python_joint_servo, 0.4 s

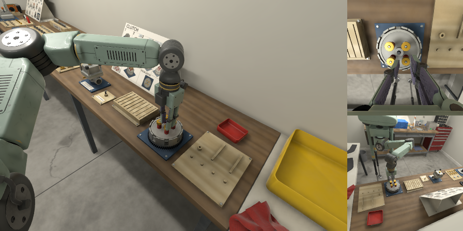R joints -69 108 83 109 71 90 -49, 676 93 119, 0 0 -100, 14 -99 0, 27. Torso joints 620. Base. Camera 378 -246 547, 52 54 -66, 76 -64 8
arm.servo_j([-1.197, 1.879, 1.455, 1.900, 1.244, 1.576, -0.858])
arm.gripper.move(0.027)
torso.move(0.620)
base.move(0.000, 0.000, 0.000)

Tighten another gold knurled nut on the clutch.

arm.servo_j([-1.197, 1.879, 1.464, 1.904, 1.247, 1.565, -0.907])
arm.gripper.move(0.026)
